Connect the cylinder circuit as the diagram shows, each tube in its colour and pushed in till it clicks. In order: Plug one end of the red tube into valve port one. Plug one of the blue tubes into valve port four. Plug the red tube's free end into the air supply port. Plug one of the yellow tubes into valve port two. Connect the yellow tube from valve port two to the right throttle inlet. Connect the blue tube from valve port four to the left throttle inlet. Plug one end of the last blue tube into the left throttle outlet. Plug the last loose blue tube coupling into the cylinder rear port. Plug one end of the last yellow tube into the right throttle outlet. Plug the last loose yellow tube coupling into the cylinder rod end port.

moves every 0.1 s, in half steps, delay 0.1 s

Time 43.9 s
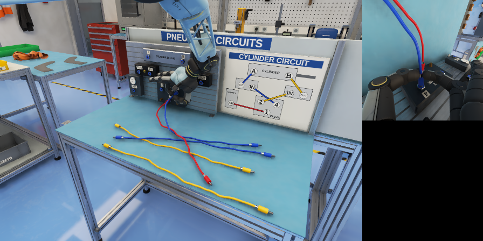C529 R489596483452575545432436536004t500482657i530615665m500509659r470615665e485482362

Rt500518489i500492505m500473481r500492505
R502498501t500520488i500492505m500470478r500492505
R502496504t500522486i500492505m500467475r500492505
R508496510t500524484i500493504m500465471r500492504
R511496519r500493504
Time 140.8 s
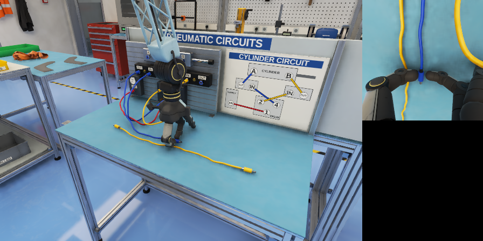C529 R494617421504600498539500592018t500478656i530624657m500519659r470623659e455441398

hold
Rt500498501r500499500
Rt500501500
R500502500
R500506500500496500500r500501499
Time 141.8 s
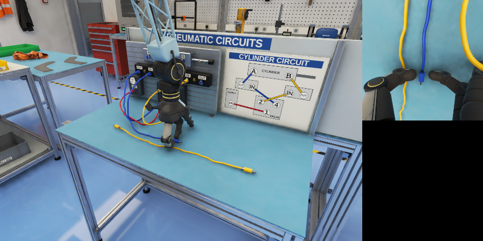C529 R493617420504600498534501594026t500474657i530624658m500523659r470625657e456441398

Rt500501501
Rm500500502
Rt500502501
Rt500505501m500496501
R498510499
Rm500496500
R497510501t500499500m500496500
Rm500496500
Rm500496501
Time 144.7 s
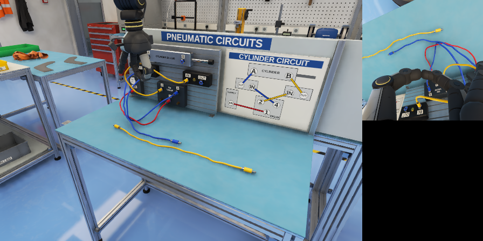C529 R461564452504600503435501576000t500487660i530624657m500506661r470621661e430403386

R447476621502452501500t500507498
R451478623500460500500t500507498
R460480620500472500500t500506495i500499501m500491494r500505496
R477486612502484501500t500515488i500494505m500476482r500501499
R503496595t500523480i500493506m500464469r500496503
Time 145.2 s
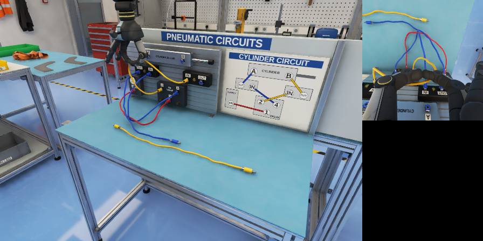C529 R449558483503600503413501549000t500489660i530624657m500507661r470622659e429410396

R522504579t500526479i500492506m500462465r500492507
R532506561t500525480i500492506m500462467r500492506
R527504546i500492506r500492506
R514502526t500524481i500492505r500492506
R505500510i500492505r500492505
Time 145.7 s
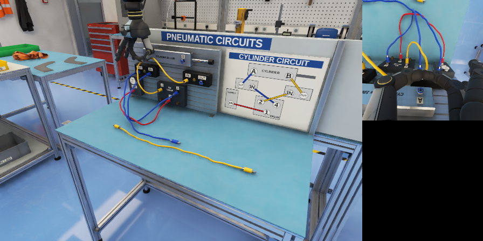C529 R454558500502600504412500548000t500490658i530612667m500506660r470613667e431420406

Ri500492505r500493505
Ri500492505r500497502
Ri500492505r500497502
Ri500493504r500501499
hold
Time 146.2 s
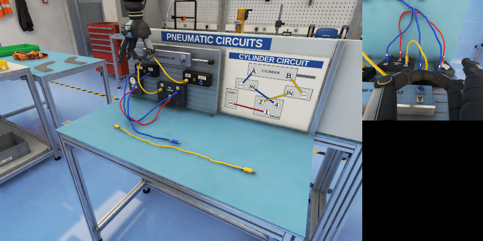C529 R455558500502600505412500548000t500490658i530600674m500506660r470603673e432421407

hold
hold
Ri500499500
hold
Ri500499500
Ri500498501
hold
hold
Ri500499500
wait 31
R490494482t500523482i500501499m500464469
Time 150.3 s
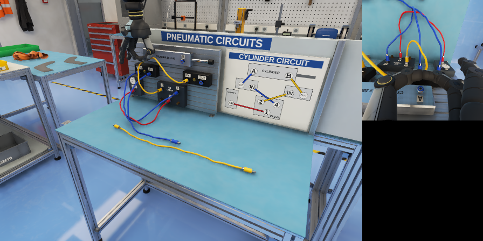C529 R455558500502600505412500548000t500490658i530594676m500506660r470603674e432421406

R477490461t500512489i500511495m500478482r500509494
R467484438t500495499i500520489m500502496r500516489
R462482420t500485500i500522487m500517500r500523482
R459482402t500486501i500521485m500518501r500518486
R459484387t500488501
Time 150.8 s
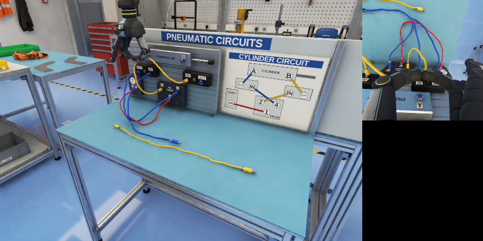C529 R449556489503600505412500548000t500486657i530611668m500509658r470614666e428412400

R467486378t500494500
R481490375497502501500
R505494375497514501500
R528496377497528501500
R544500388498544503500
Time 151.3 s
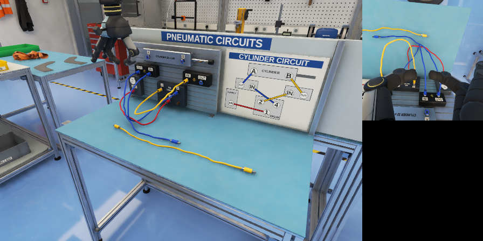C529 R443553459503600505414500551026t500475657i530624657m500524660r470625657e422396383

R555502402498554503500
R559504417496558502500
R560502427496560502500
R557504435496558502500
R558506437499558502500
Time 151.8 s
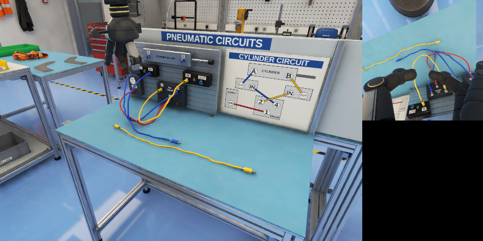C529 R455553435503600502445500584026t500474658i530624657m500524660r470625657e421391373

R558508440499558502500
R560508441499558502500
R563512443499558502500
R569520445499558502500
R581532450499558502500
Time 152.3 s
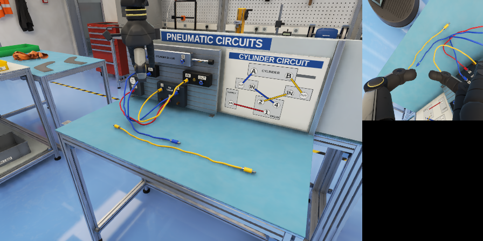C529 R470555420501600501493499600026t500474658i530624657m500524660r470625657e425392370

R589544458499556502500
R590566480499546502500
R583582504500532500500
R563592520501516498500
R543592526
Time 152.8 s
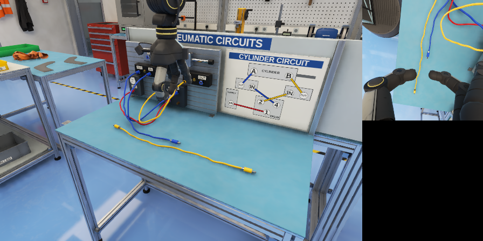C529 R492568412499600500536500593026t500474658i530624657m500524660r470625657e440404374

R522582524499500497500
R511570524
R503542517
R498516506
hold
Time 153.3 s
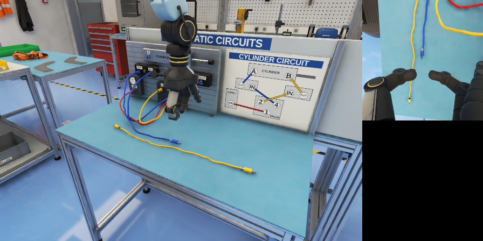C529 R498588417499600499539501592026t500474658i530624657m500524660r470625657e450419383

hold
hold
hold
R491530503
R482562510499502497500
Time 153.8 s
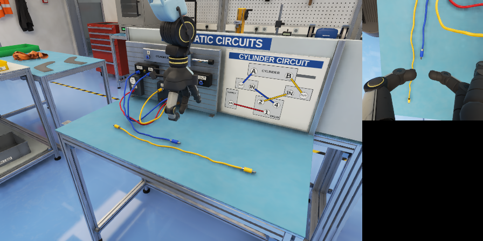C529 R498587418500600500539500592026t500474658i530624657m500524660r470625657e450419383

R475588512498504496500
R477588514497504493500
R480580509
R488568507
R496552502499500497500
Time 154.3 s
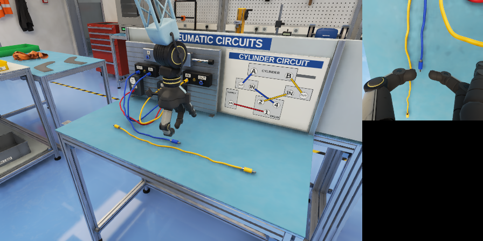C529 R493606420503600498541500591026t500474658i530624657m500524660r470625657e452432394

R499538502
R499520504
R502508504
R502502504
R501504503
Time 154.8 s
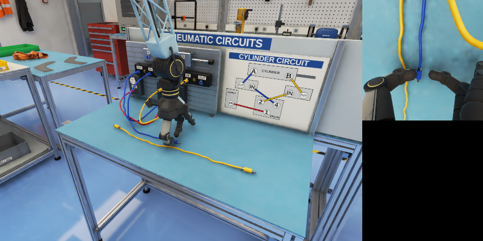C529 R493615421504600498541500591026t500474658i530624657m500524660r470625657e454439398

R501510503
R500516500
R500516500
R500510500
Rm500500501
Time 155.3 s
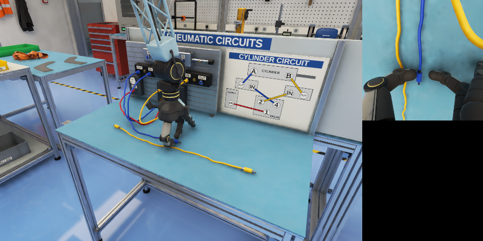C529 R493617422504600498541500591026t500474657i530624657m500524659r470625657e454441399

R500508500t500500501
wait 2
Rt500504501m500498501
R498508499500498500500t500505501m500496501
hold
R498510499503496499500m500496501
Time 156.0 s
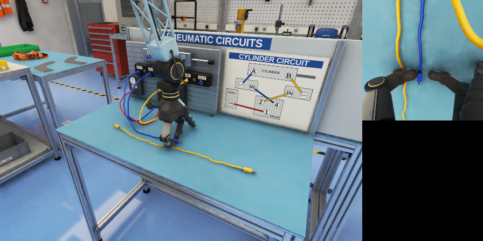C529 R493617421504600497540501591023t500476657i530624657m500522659r470625657e454441399

R498510499503498499500t500503500m500496501
Rm500496501
Rt500503501m500496501
Rt500503501m500496501
Rt500504501m500496501
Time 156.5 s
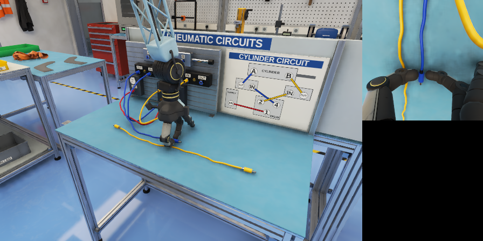C529 R493617421504600498539500592013t500479657i530624657m500516659r470625657e455441399

Rm500496501
Rt500503498i500499501m500494497r500499501
Rt500513493i500496504m500480487r500496503
Rt500521487i500493506m500468476r500492506
Rt500523486i500492507m500466473r500493506
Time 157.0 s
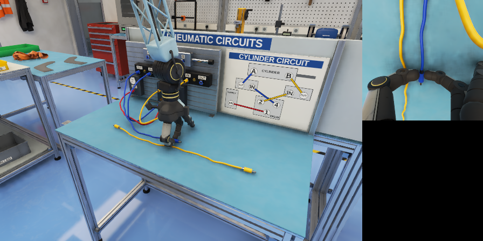C529 R493617421504600498539500592007t500481656i530624658m500511658r470624658e455441399

R499506502t500523486i500489509r500492506
Rt500523486i500489509m500466474r500492506
Rr500492506
Ri500489508m500465473r500492505
Rt500524485m500465472r500492505
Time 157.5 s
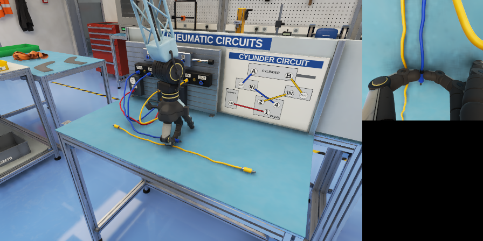C529 R493617422505600500539498592004t500483656i530619662m500510659r470616664e455441398

hold
Ri500492506r500492505
hold
R498506496
R498486496i500491506m500464471r500492505
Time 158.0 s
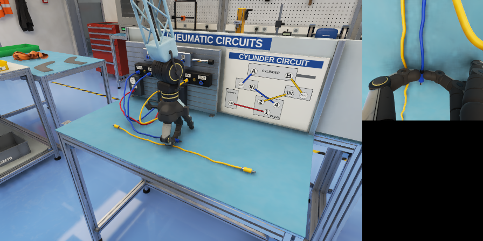C529 R493617422505600501539497592004t500483657i530617664m500511659r470613666e456440397

R495462492
R488434478t500524484i500493505r500492505
R478414464i500493504r500492505
R470400447r500492504
R463392440i500498501r500492504
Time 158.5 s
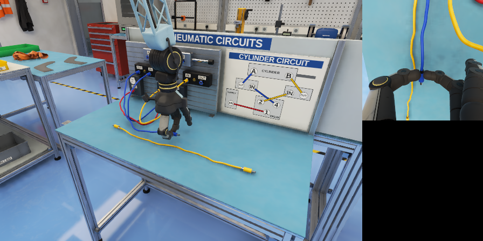C529 R491606418505600499539499592004t500484657i530608670m500511659r470603672e451430394

R463384447i500497501
R466376464499498502500i500496502
R473370487499486502500
R475368505497474501500i500496502
R469372525497460501500
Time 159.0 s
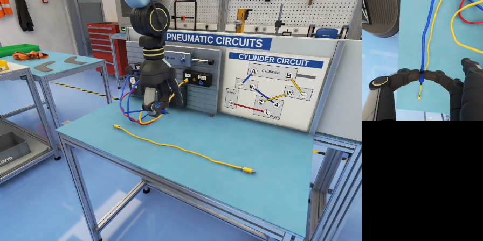C529 R482576407505600499536499593004t500484657i530600674m500511659r470595676e436404378

R459382545499450502500
R446402565499442502500i500497501
R437424581499440502500
R431448591499438502500
R430464593499436502500
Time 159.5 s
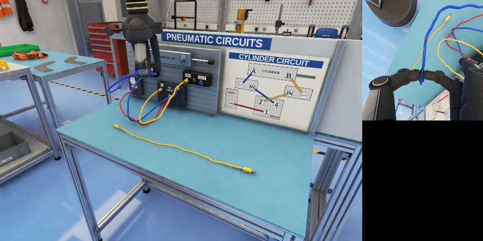C529 R471549419505600501494500600004t500484657i530596676m500511659r470595676e419388368

R431476591500436500500
R433484595500438500500
R438492605502440501500
R444500611502440501500
R453510620502442501500
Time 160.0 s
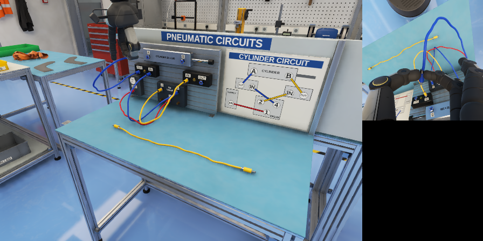C529 R454543443505600502443501582004t500484657i530595676m500511659r470595676e415388373

R461522625502446501500
R475534629502456501500
R489542627502468501500
R504544618503482499500
R517544606
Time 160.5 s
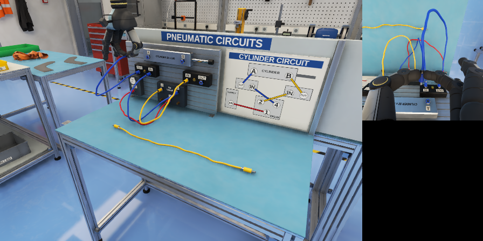C529 R446549475502600504414500551004t500484657i530595676m500511659r470595676e423401390

R529540591
R537534575
R537522557
R531510544
R518502524
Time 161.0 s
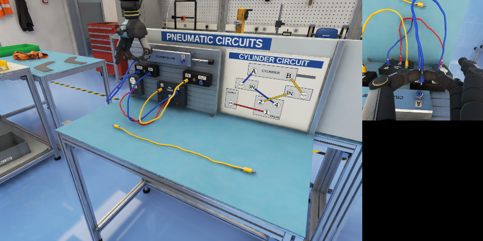C529 R452558497502600504412500548004t500484657i530595676m500511659r470595676e429418405

R506500509
R500498500500500500500
R500498500
hold
hold
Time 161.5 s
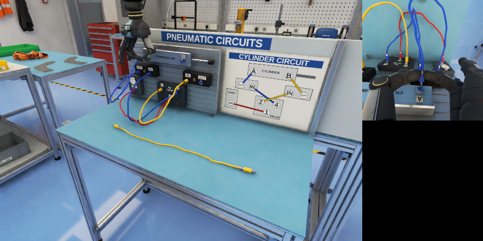C529 R454558500502600504412500548004t500484657i530595676m500511659r470595676e430420407

hold
hold
hold
hold
hold
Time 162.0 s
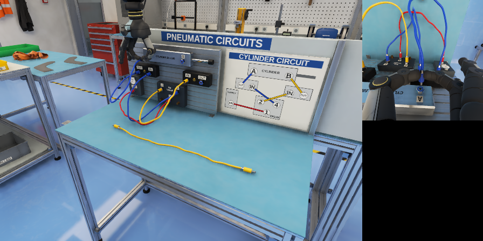C529 R455558500502600504412500548004t500484657i530595676m500511659r470595676e430420407

R500498500
R502492504500502500500
R506486506497504501500
R506490509497504501500
R505498508
R503504509
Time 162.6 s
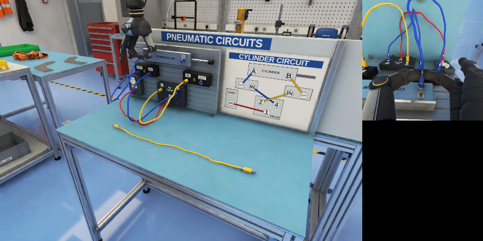C529 R455556501502600503413500550004t500484657i530595676m500511659r470595676e430421408

R503506507
R505506508
R506504509
R508500513
R511498517
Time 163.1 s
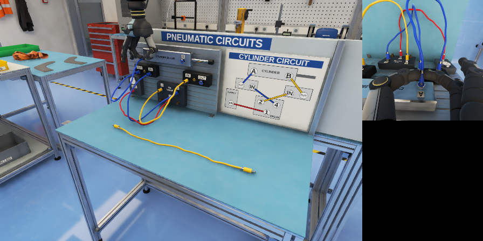C529 R457558503502600503413500550004t500484657i530595676m500511659r470595676e430423409

R514498523
R514500526
R515500524
R511500517
R509500515
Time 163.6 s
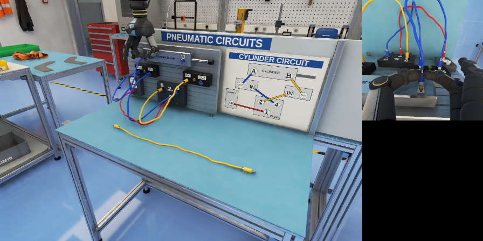C529 R458557506502600503413500550004t500484657i530595676m500511659r470595676e431426411

R507500512
R506500509
R506500506
hold
hold
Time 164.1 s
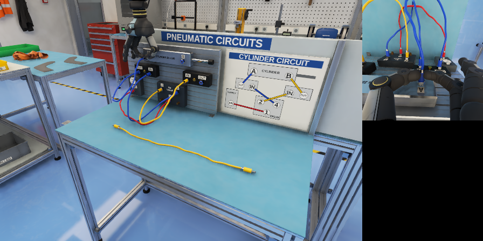C529 R458557506502600503413500550004t500484657i530595676m500511660r470595676e431425411

R502502501
R499502497
R498502496
R497502493
hold
hold
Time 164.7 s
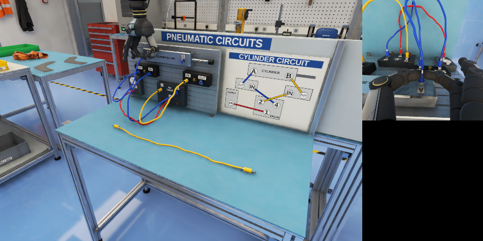C529 R458557505502600503413500550004t500484657i530595676m500511660r470595676e431424410

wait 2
R498500496t500518489i500499500m500470479
Rt500506496i500499500m500488494
R498500499t500499500i500501500m500499500
R500502500i500501500m500500499
Rm500500499
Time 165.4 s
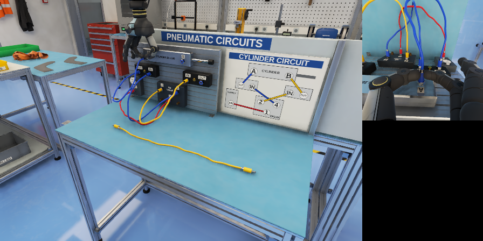C529 R458557505502600503413500550005t500483657i530595676m500512661r470595676e431425410

R499498497t500500499m500500499
R495480490t500497500m500502500
R488460475t500493500i500509495m500508500r500510495
R475452450t500490501i500517491m500512500r500519489
R461456424t500493501i500523486m500509500r500520488
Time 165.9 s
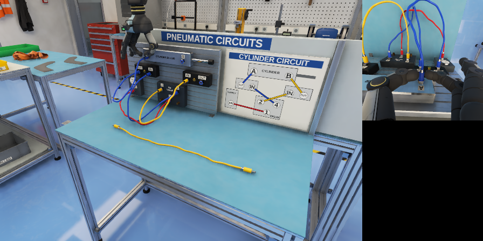C529 R456552502502600503413500550015t500478657i530599674m500517660r470600674e430421408

R451466403t500497501i500516489r500518488
R447472391500496500500i500510492m500501500r500512491
R445480383499482502500t500501500i500508493r500508493
R444486385499466502500r500505496
R448496390496452502500
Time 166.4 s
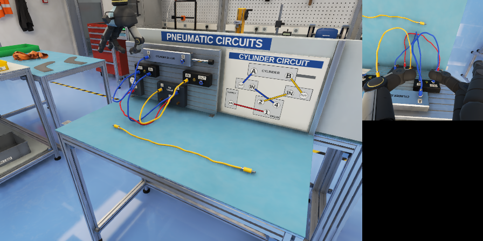C529 R443545477502600504410500543026t500474658i530622659m500524660r470622659e422402391

R451504399496444502500
R458512411496440502500i500501499
R463516418497440501500e513486451
R464522424497440501500
R465528425497440501500
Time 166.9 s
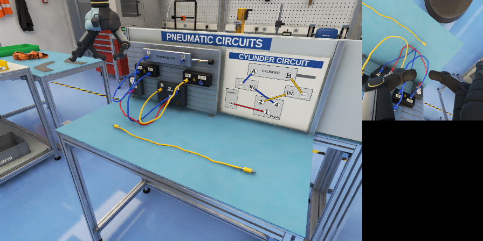C529 R432547453501600503400501495026t500474658i530624657m500524660r470625657e421393376

R468534429497440501500
R470542433497442501500
R473558442497442501500
R480576454497442501500
R489598476498444499500
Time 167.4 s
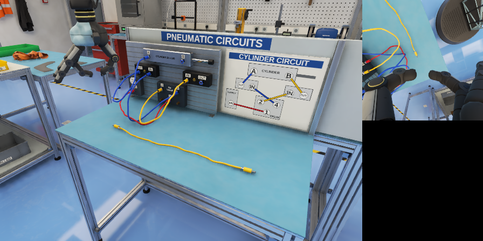C529 R424559436500600501416500445026t500474658i530625657m500524660r470624657e426393371

R499610497498448499500
R508608517498462499500
R516598530498478499500
R520578539501490498500
R520558542
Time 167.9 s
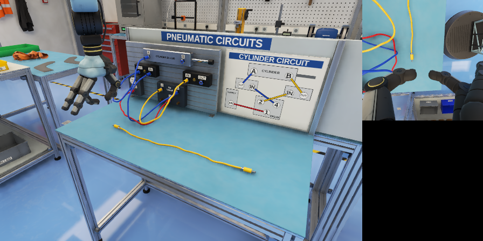C529 R426584438499600499440499420026t500474658i530625657m500524660r470624657e437410388

R515530529
hold
R502498501
hold
hold
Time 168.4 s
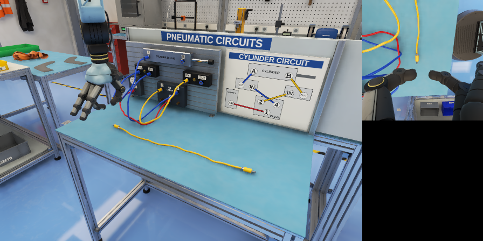C529 R428590443500600500440500420026t500474658i530625657m500524660r470624657e439417394

hold
R508530503502496501500
R516562508502492504500
R520590510501488506500
R520592510502488504500
